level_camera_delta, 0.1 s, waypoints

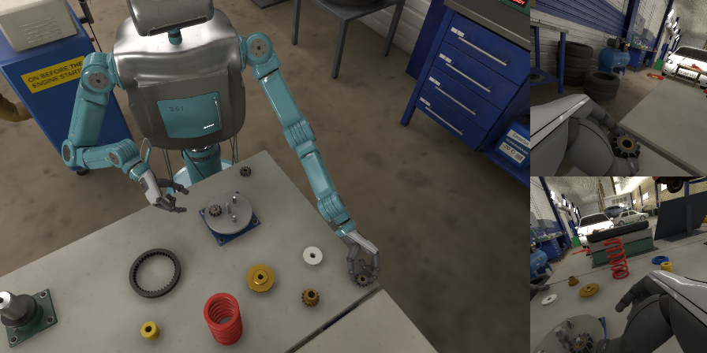R -244 891 582, 81 58 3, 3 0 -100, 29, tips 15 16 124, 15 77 125, 6 44 74. L 279 998 386, -10 57 -81, -99 0 13, 20, tips 16 -22 124, 16 -70 125, 6 -44 73. Base. Camera 1011, 0 80 60, 100 0 0

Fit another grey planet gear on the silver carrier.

R500500500499499499501t500499500i500500500m500500499 L500500500500500500484t501485496i502515496m500500498 B500500500
